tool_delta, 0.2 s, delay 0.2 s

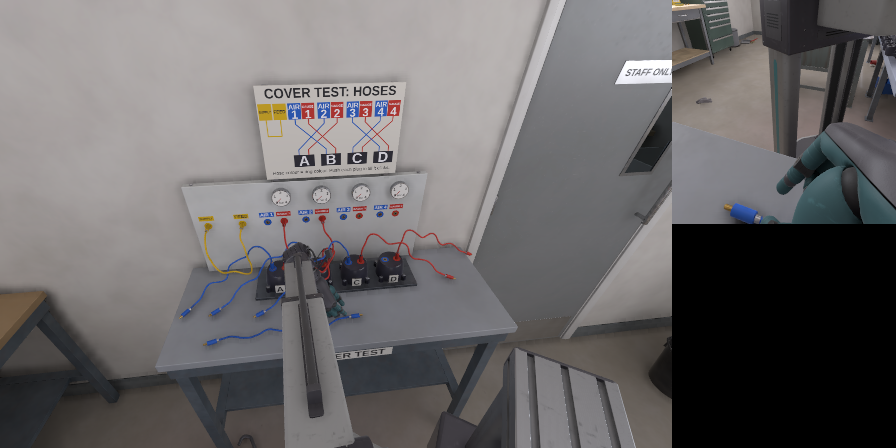R 20 788 640, 57 81 17, 17 8 -98, 8, tips 15 28 122, 15 67 123, 6 36 87, -8 32 78, -19 32 71. Base. Head -64 35. Camera 1696, 0 58 82, 100 0 0

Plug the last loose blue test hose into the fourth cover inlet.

R502500517497504497501t500499500i500500500m500500500r499499499l501500500
